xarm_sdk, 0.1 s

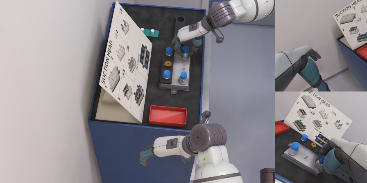R 619 -430 1041, 3 0 -100, 100 -4 3, 20, tips 22 38 153, 34 78 154, 9 78 154. L 683 123 1140, 0 0 -100, -100 0 0, 119, tips 22 14 152, 30 -130 154, 6 -130 154. Base. Camera 709 729 2489, 6 -54 -84, -100 -8 -2
right.set_servo_cartesian([619.5, -430.2, 1041.3, 178.1, 0.0, 87.8])
right.set_gripper_position(145)
right.move_thumb(21.6, 37.5, 152.9)
right.move_index(33.8, 78.0, 154.5)
right.move_middle(8.9, 78.3, 154.1)
left.set_servo_cartesian([682.5, 123.5, 1140.2, 180.0, 0.0, -89.9])
left.set_gripper_position(850)
left.move_thumb(21.5, 13.6, 151.9)
left.move_index(29.9, -129.6, 153.6)
left.move_middle(5.8, -130.1, 154.5)
base.move(0.0, 0.0, 0.0)

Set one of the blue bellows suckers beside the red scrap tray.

right.set_servo_cartesian([618.7, -429.0, 1036.3, 178.0, 0.0, 87.8])
right.set_gripper_position(37)
right.move_thumb(22.7, 52.4, 148.6)
right.move_index(32.6, 71.1, 152.0)
right.move_middle(8.2, 71.5, 151.7)
left.set_servo_cartesian([682.6, 123.8, 1140.4, 180.0, 0.0, -89.9])
base.move(0.1, 0.2, 0.0)
